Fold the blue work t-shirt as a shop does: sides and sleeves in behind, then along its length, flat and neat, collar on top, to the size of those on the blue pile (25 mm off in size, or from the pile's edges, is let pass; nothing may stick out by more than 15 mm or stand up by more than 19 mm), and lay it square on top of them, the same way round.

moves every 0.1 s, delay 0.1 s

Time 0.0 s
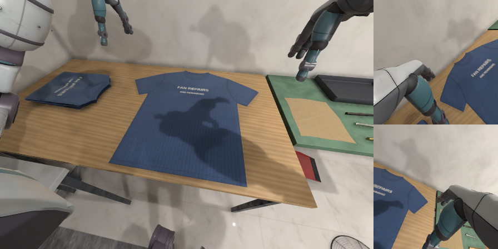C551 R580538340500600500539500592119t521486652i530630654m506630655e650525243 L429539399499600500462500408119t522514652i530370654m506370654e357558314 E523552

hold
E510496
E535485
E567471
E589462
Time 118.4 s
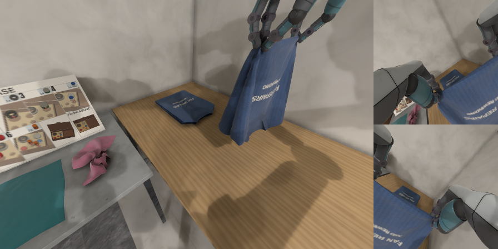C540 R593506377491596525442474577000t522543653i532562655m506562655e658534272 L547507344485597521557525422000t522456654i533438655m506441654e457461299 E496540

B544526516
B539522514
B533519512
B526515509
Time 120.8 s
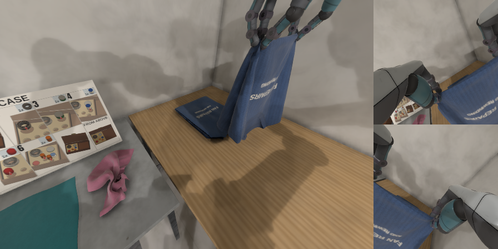C541 R590505380490596525440474576000t522543653i532562655m506562655e657533276 L544506345485597521558526423000t522456654i533438655m506441654e455461299 E495541

hold
hold
hold
hold
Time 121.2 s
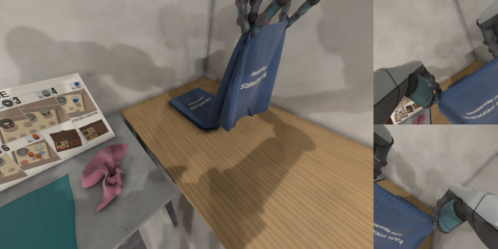C544 R582504385489596524437474573000t522543653i532562655m506562655e654532284 L538505348484597520562526426000t522456654i533438655m506441654e452460297 E492544

hold
hold
hold
hold
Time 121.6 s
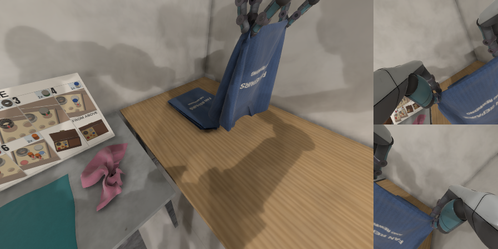C544 R582504385489596524437474573000t522543653i532562655m506562655e654532284 L538505348484597520562526426000t522456654i533438655m506441654e452460297 E492544

hold
hold
hold
hold
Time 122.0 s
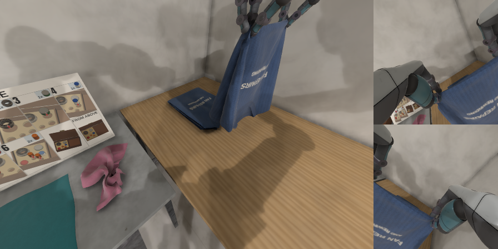C544 R582504385489596524437474573000t522543653i532562655m506562655e654532284 L538505348484597520562526426000t522456654i533438655m506441654e452460297 E492544

hold
hold
hold
hold
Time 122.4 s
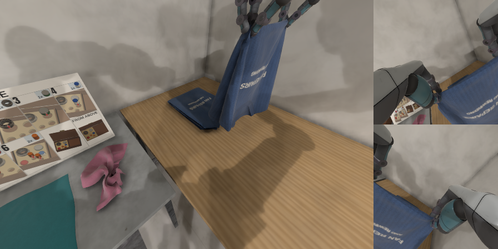C544 R582504385489596524437474573000t522543653i532562655m506562655e654532284 L538505348484597520562526426000t522456654i533438655m506441654e452460297 E492544

R501502498 L501502498
R502505496499500499500 L502504496
R503507495 L504506494499500499500
R503508494498499499500 L504508492498500499500e502500500
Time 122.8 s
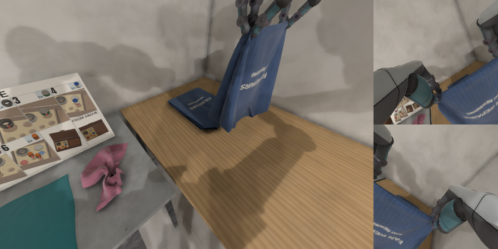C544 R582505384489597524437475573000t522543653i532562655m506562655e655533283 L538506347484597520562526426000t522456654i533438655m506441654e452460297 E492544

R503511493498499499500 L504512491498499499500e502501501
R503514493498499499500 L504514491498499498500e502504503
R502517494498500499500 L503516494
R500518496498500499500 L500518497498500499500
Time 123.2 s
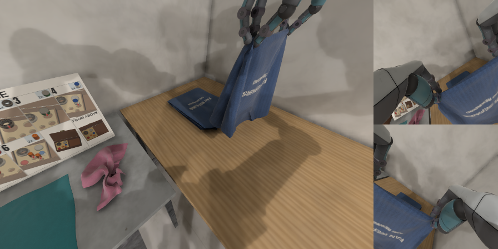C544 R584510381491597521435478573000t522543653i532562655m506562655e657534280 L540511344486598517563522426000t522456654i533438655m506441654e453461298 E492544

R499519498499500499500 L498520498498500499500
R498520499499500499500 L498520499
R498519500499500499500 L498518499499500499500
R498517501 L498516501
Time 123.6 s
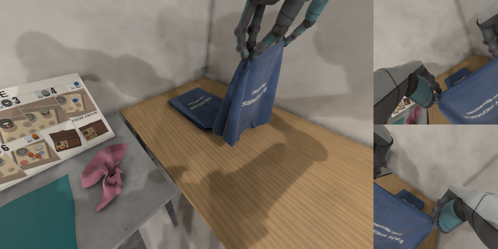C544 R584519380492598520435480574000t522543653i532562655m506562655e659536276 L540520343487598515564520425000t522456654i533438655m506441654e452465301 E492544

R495514504 L495514505
R492512509 L492512509e494503502
R489511513 L489511513
R487510515 L486510516
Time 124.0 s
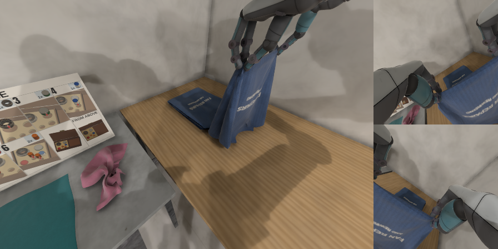C544 R581525382493598519435481574000t522543653i532562655m506562655e659538277 L538526345488598515564519425000t522456654i533438655m506441654e450468303 E492544

R486509516e492502513 L486510516
R486509516 L487509516
R487508514 L487508515
R488509513 L488508514
